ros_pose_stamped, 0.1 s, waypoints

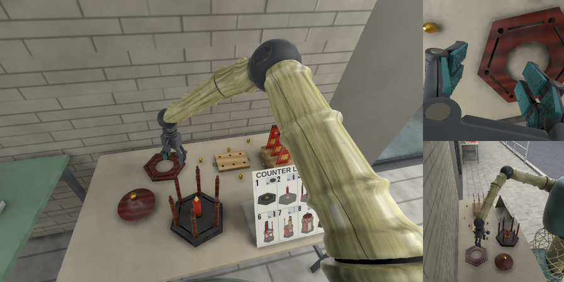R 792 143 99, -1 0 -100, 40 91 0, 78. Base. Head -3 40. Camera 136 -4 758, 76 -4 -65, -5 -100 0
pose: {position: {x: 0.7924, y: 0.1434, z: 0.0990}, orientation: {x: -0.207, y: -0.978, z: 0.000, w: 0.004}}
gripper: {position: 0.0781}
base: {forward: 0.0000, left: 0.0000, turn_left: 0.000}
head: {pan: -0.052, tilt: 0.704}

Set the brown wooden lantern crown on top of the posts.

pose: {position: {x: 0.7973, y: 0.1472, z: 0.0640}, orientation: {x: -0.216, y: -0.976, z: -0.001, w: -0.001}}
gripper: {position: 0.0790}
base: {forward: 0.0002, left: 0.0000, turn_left: -0.001}
head: {pan: -0.046, tilt: 0.705}
